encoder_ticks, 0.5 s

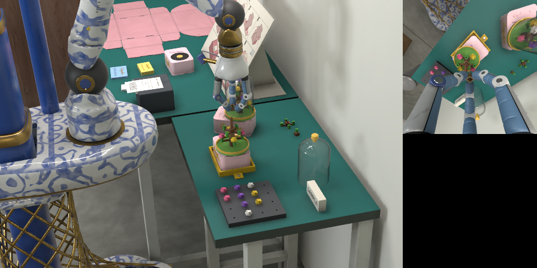R joints 7 11 -9 117 3 52 -33, 424 -94 185, 0 1 -100, 96 28 0, 11, tips 0 -13 146, 11 6 147, -12 7 147. Torso joints 524. Base. Camera 89 -1597 1053, 14 84 -53, 98 -19 -5
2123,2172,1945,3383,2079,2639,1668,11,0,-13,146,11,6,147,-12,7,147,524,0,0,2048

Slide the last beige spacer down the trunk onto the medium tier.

2135,2182,1940,3395,2080,2624,1644,0,0,-10,145,7,4,144,-8,4,144,524,0,0,2048
